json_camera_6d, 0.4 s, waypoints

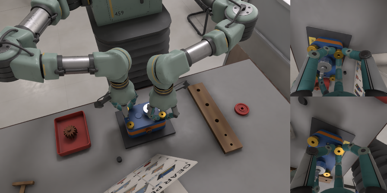R -73 47 801, 5 60 80, -18 -78 59, 20, tips 0 -18 145, 16 9 145, -15 8 144. L 62 65 780, 5 59 80, 85 39 -34, 21, tips 0 18 145, 16 -8 145, -16 -9 145. Base. Camera 763, -5 -59 -80
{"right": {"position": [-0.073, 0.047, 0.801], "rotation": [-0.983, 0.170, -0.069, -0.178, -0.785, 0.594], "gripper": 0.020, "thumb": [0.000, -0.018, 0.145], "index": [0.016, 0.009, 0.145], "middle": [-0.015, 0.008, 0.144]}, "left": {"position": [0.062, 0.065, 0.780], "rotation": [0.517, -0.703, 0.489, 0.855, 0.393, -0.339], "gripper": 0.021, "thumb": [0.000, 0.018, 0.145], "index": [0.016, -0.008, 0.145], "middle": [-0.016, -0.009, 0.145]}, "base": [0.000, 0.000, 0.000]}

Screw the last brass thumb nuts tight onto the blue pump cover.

{"right": {"position": [-0.073, 0.045, 0.801], "rotation": [-0.978, 0.193, -0.084, -0.205, -0.781, 0.590], "gripper": 0.022, "thumb": [0.000, -0.019, 0.145], "index": [0.017, 0.010, 0.145], "middle": [-0.017, 0.009, 0.145]}, "left": {"position": [0.062, 0.065, 0.780], "rotation": [0.492, -0.712, 0.501, 0.870, 0.371, -0.326], "gripper": 0.022, "thumb": [0.000, 0.019, 0.145], "index": [0.017, -0.008, 0.145], "middle": [-0.017, -0.010, 0.145]}, "base": [0.000, 0.000, 0.000]}
